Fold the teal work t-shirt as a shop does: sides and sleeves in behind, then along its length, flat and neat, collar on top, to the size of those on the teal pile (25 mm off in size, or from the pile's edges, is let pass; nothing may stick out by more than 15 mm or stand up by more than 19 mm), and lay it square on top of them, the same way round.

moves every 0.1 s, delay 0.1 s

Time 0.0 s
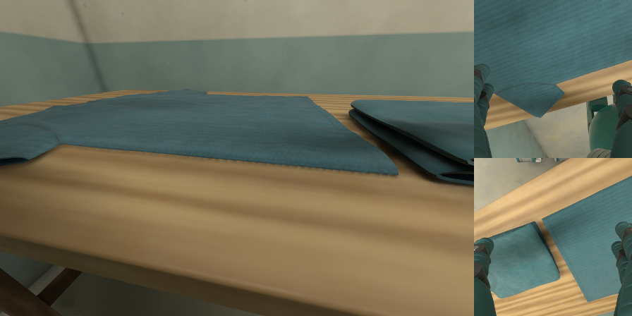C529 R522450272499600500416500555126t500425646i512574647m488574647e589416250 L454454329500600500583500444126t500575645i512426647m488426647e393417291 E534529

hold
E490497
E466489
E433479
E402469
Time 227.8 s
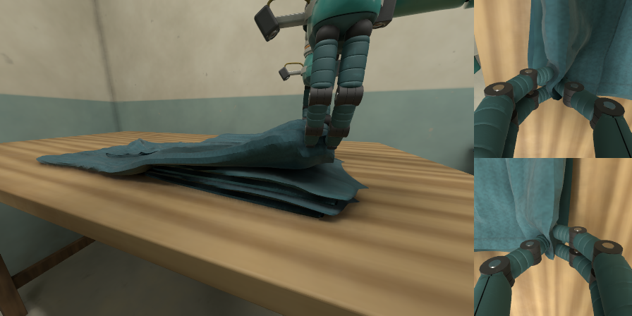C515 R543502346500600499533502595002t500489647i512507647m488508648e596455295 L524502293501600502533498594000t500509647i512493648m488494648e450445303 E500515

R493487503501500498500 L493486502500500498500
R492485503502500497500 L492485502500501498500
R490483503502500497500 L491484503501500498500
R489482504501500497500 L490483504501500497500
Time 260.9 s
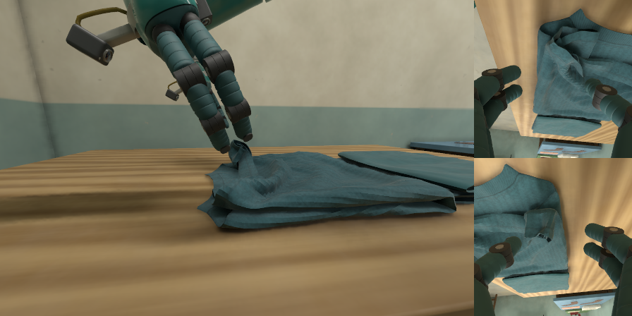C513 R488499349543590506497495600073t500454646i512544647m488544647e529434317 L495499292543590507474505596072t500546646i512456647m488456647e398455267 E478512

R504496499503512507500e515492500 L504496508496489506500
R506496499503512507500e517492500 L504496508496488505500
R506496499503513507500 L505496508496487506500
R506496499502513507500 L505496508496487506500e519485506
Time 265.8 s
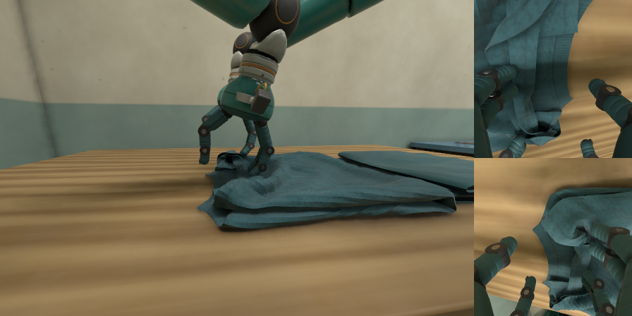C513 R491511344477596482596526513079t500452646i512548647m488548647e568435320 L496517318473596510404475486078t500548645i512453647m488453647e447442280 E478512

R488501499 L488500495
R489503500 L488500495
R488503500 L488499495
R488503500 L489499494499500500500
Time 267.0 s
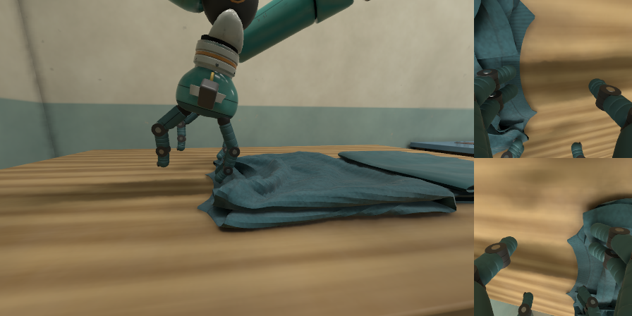C513 R476513344477596482596526513079t500452646i512548647m488548647e554437322 L481515311473596510404475487078t500548645i512453647m488453647e431437277 E478512

R491499500 L492496496
R493496500 L494494497
R494494500 L494492497
R495491500 L495491497
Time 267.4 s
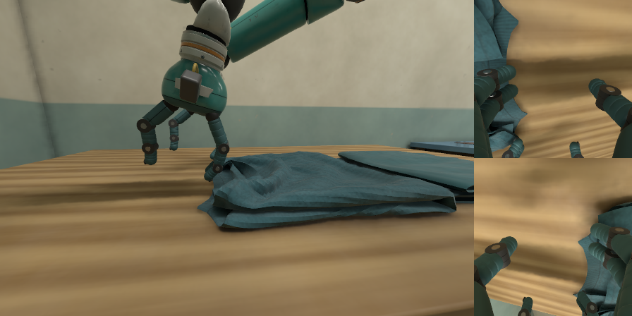C513 R472513343477596482596526513079t500452646i512548647m488548647e550437322 L477514309473596510404474487078t500548645i512453647m488453647e427435275 E478512

R496491500 L496491497
R498494500 L498494499
hold
R500500501
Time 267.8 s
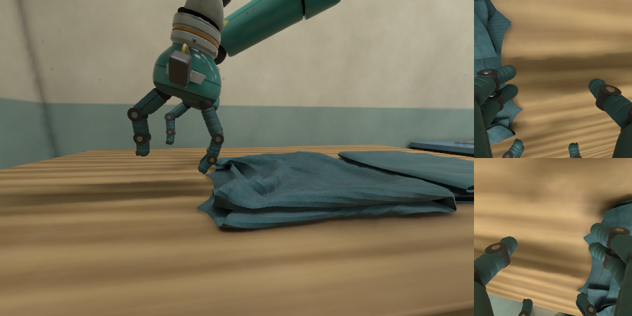C513 R470509343477596482596526513079t500452646i512548647m488548647e549436322 L475510308473596510404474487078t500548645i512453647m488453647e425433274 E478512

hold
R500500500 L500500499500501500500
R502497499 L502497498499504499500
R505493498 L504493497497507498500
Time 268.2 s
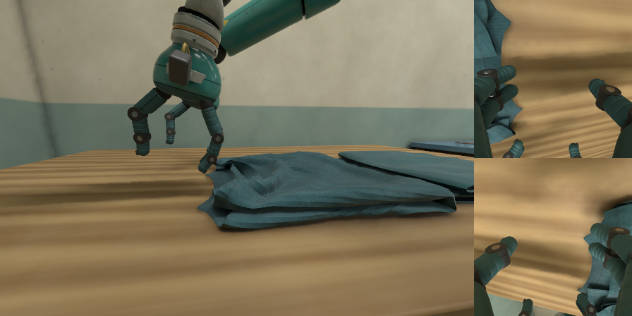C513 R470509344477596482596526513079t500452646i512548647m488548647e549436322 L475510308473596510404474487078t500548645i512453647m488453647e425433274 E478512

R507491498 L505492496496509497500e497495497
R508492497 L505493496496510497500
R510493496501500500500 L505493495497511497500
R511494496 L506494495497512497500
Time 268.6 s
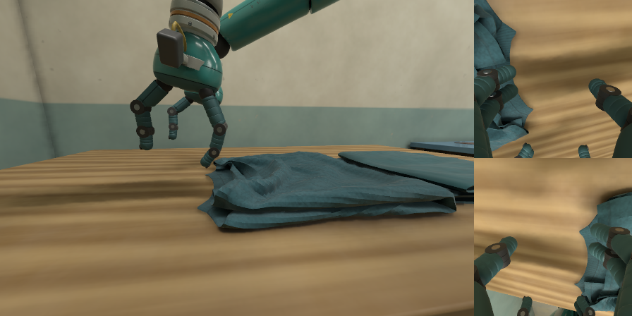C513 R473506343476596482596526513079t500452646i512548647m488548647e552434321 L477507306478597509402478501078t500548645i512453647m488453647e424432273 E478512

R511494496e510492496 L506494495496513497500
R511495495 L507495495496513497500
R511495495501500500500 L506495494497513497500
R512495495 L507495494497513496500
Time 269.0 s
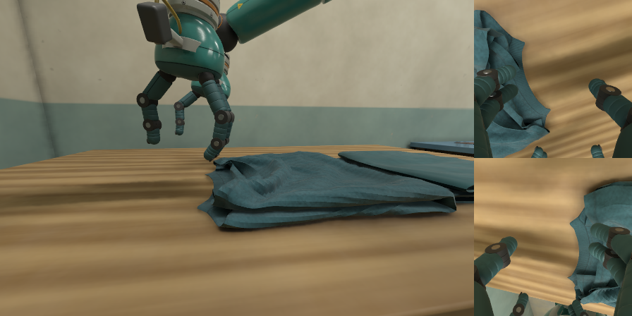C513 R478504341476596483596526513079t500452646i512548647m488548647e557431319 L480504304484598507404483521078t500548645i512453647m488453647e422432272 E478512

R513496495501500500500 L507496494497514496500
R514496495 L507496494497515496500
R514497494501500500500 L508497495498515496500
R514498493 L508497495498515496500
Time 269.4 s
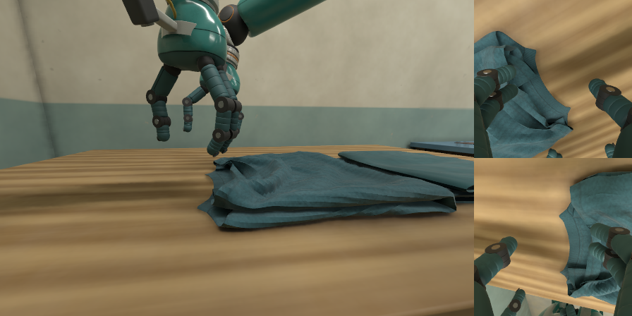C513 R483502339476596485596526514079t500452646i512548647m488548647e564429318 L483503301490599506409489539078t500548645i512453647m488453647e419433272 E478512

R514498494501500500500 L508497494498515496500
R514499494 L508497494499515496500
R514500493501500500500 L507498494499516496500
R513501493 L507499495499516496500
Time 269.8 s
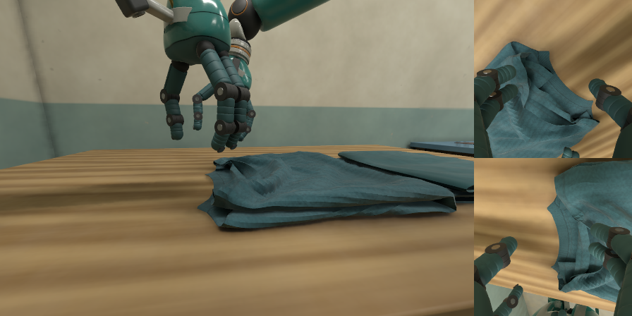C513 R489501336476596487596526514079t500452646i512548647m488548647e571428316 L487501299498600505419496559078t500548645i512453647m488453647e417435272 E478512

R513501494501500500500 L508499495499515496500
R513501494501501500500e517505497 L508499495500515496500
R512502493501501500500 L508499495501515496500
R512504493501500500500 L507500495501515496500
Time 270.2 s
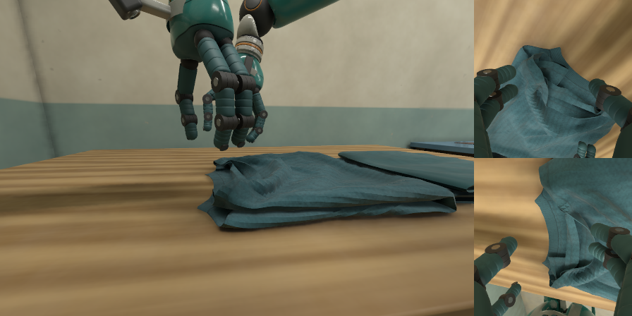C513 R495501333476596489596526514079t500452646i512548647m488548647e578429314 L490500296506600504438501578078t500548645i512453647m488453647e416438273 E478512

R511504493 L507501495500515496500
R510505494501500500500 L507501496501514496500
R509506494 L507501496501514496500
R509506493 L506501496501514497500
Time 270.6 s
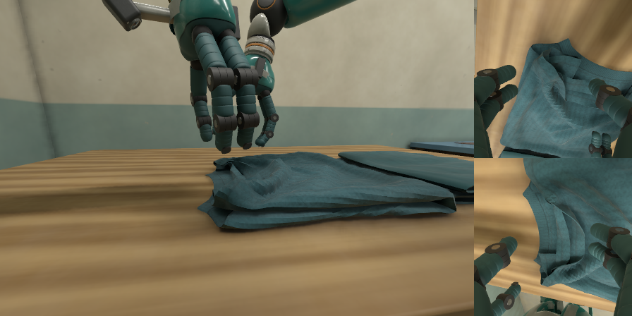C513 R500503330476596490596526514079t500452646i512548647m488548647e583430312 L494501294513599503457503590078t500548645i512453647m488453647e414441273 E478512

R508507494 L505502497502513497500
R506509494501500500500 L505503497502512497500
R504510494 L505503498502511497500
R503510495 L505503498502511498500
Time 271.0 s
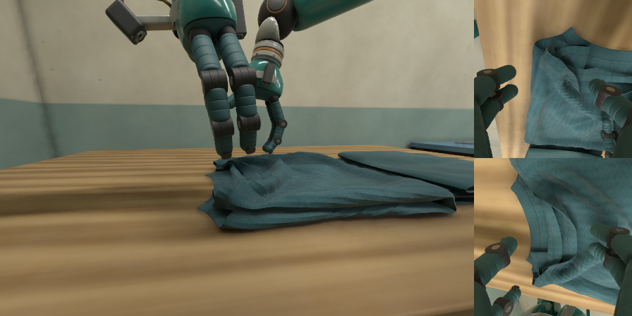C513 R504507327476597491596526514079t500452646i512548647m488548647e587432311 L496501293518598503476502597078t500548645i512453647m488453647e413444274 E478512

R502507497
hold
L500500500500500500500
hold
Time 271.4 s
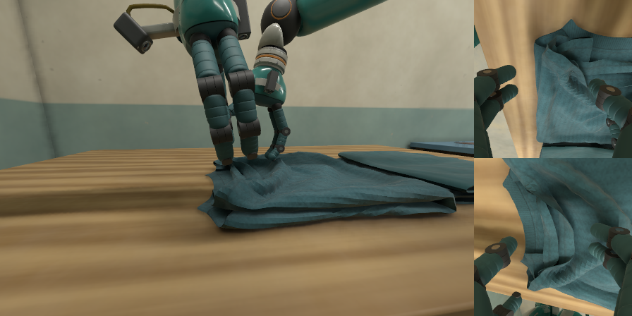C513 R505510326476597491596525514079t500452646i512548647m488548647e588433311 L498502292520598503486500599078t500548645i512453647m488453647e413445274 E478512

hold
R500502497500500502500
R500505495501501503500
R501507494501501503500
R500506494501501503500
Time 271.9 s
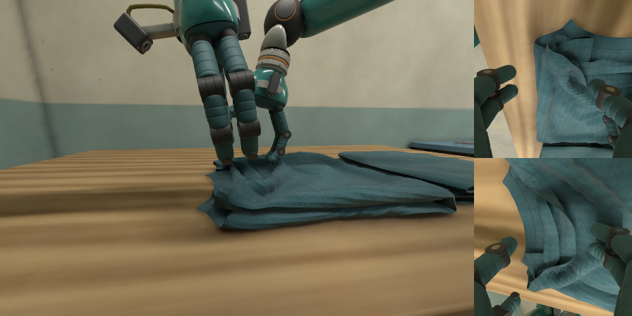C513 R504511325473596492595528514079t500452646i512548647m488548647e589433311 L498502292520598503486500599078t500548645i512453647m488453647e413445274 E478512

R500506494501501503500
R499507494
R498508495
R497508496
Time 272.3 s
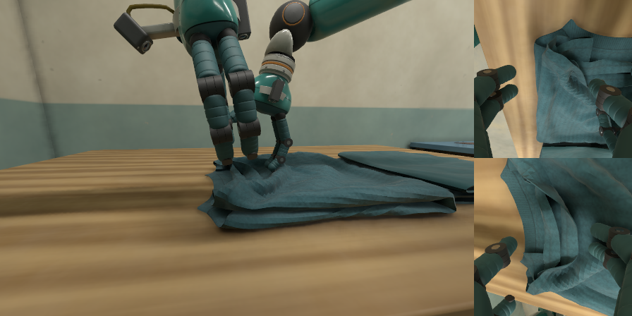C513 R504514322470595494594531513079t500452646i512548647m488548647e591435310 L498502292520598503486500599078t500548645i512453647m488453647e413445274 E478512

R495508496
R493507496
R492506497
R491504497e490497504
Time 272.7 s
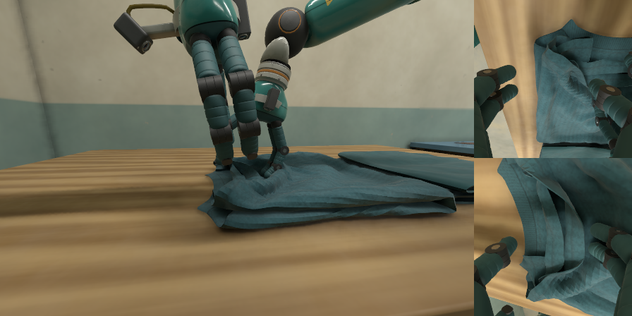C513 R502517320470595493594531513079t500452646i512548647m488548647e589435312 L498502292520598503486500599078t500548645i512453647m488453647e413445274 E478512

R490502498e490494503
R489501498
R489501497
R489501497
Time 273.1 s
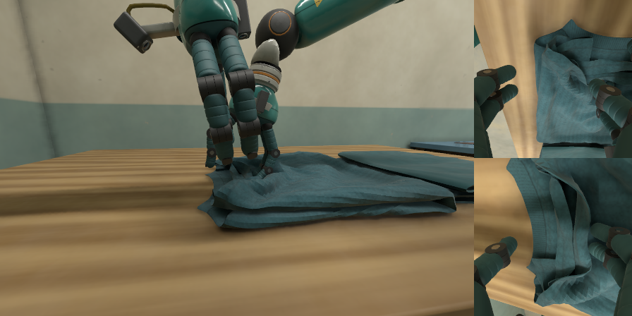C513 R498518319470595494594531513079t500452646i512548647m488548647e584433313 L498502292520598503486500599078t500548645i512453647m488453647e413445274 E478512

R489500498
R489500498
R489500497
R489500497
